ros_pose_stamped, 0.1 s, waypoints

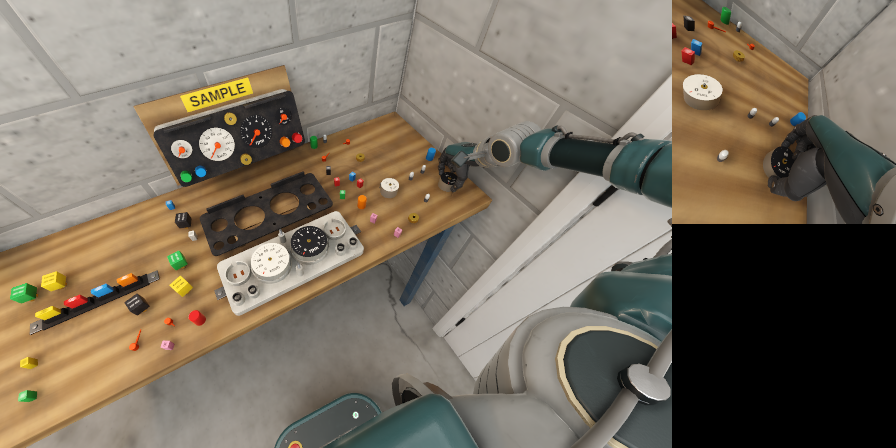R 482 -535 24, 0 1 -100, 99 -12 0, 29, tips 15 16 124, 15 76 126, 6 43 73, -10 40 65, -21 39 59. Base. Camera 117 -37 599, 52 -24 -82, -43 -90 0
pose: {position: {x: 0.4817, y: -0.5354, z: 0.0235}, orientation: {x: -0.749, y: -0.663, z: -0.005, w: 0.003}}
gripper: {position: 0.0291}
thumb: {thumb_x: 0.0146, thumb_y: 0.0156, thumb_z: 0.1243}
index: {index_x: 0.0151, index_y: 0.0761, index_z: 0.1256}
middle: {middle_x: 0.0065, middle_y: 0.0432, middle_z: 0.0731}
ring: {ring_x: -0.0100, ring_y: 0.0403, ring_z: 0.0652}
little: {little_x: -0.0213, little_y: 0.0392, little_z: 0.0587}
base: {forward: 0.0000, left: 0.0000, turn_left: 0.000}

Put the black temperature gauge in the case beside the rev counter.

pose: {position: {x: 0.4826, y: -0.5336, z: 0.0295}, orientation: {x: -0.749, y: -0.663, z: -0.005, w: 0.003}}
gripper: {position: 0.0134}
thumb: {thumb_x: 0.0160, thumb_y: 0.0320, thumb_z: 0.1223}
index: {index_x: 0.0161, index_y: 0.0605, index_z: 0.1225}
middle: {middle_x: 0.0065, middle_y: 0.0432, middle_z: 0.0685}
ring: {ring_x: -0.0100, ring_y: 0.0404, ring_z: 0.0608}
little: {little_x: -0.0203, little_y: 0.0392, little_z: 0.0557}
base: {forward: 0.0003, left: 0.0006, turn_left: 0.000}
